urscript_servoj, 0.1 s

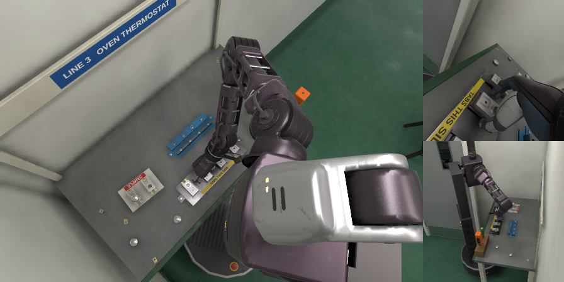R joints 41 60 -123 116 -36 -28 78, 196 -147 852, 0 0 -100, 50 87 0, 49, tips 13 9 105, 20 70 105, 6 70 105, -8 34 54, -18 33 48. Torso joints 854. Base. Camera 186 53 1824, 1 -32 -95, -97 -23 6
servoj([0.7092, 1.0414, -2.1446, 2.0198, -0.6230, -0.4833, 1.3533])
rq_move(101)
set_thumb([0.013, 0.009, 0.105])
set_index([0.020, 0.070, 0.105])
set_middle([0.006, 0.070, 0.105])
set_ring([-0.008, 0.034, 0.054])
set_little([-0.018, 0.033, 0.048])
set_torso([0.854])
set_base([0.000, 0.000, 0.0000])

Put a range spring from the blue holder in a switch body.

servoj([0.7148, 1.0449, -2.1484, 2.0277, -0.6173, -0.4856, 1.3479])
set_ring([-0.008, 0.034, 0.055])
set_little([-0.018, 0.033, 0.050])
set_base([0.000, 0.000, 0.0001])
